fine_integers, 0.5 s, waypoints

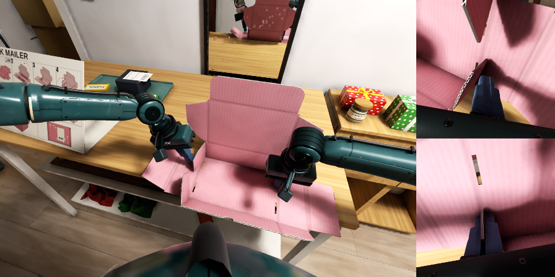R 417 -206 816, 17 -4 -99, 24 97 1, 3. L 491 60 853, 7 -38 -92, 26 90 -35, 0. Base. Head 0 45. Camera 109 1 1312, 71 0 -70, 0 -100 0
41701,-20609,81623,3584,29507,-226,263,49141,6014,85347,3641,29427,-5747,0,0,0,0,24,7835

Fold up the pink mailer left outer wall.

41492,-20686,80231,3451,29598,-211,27,47984,-1881,84700,3223,27770,-4341,0,1,-2,0,46,7827
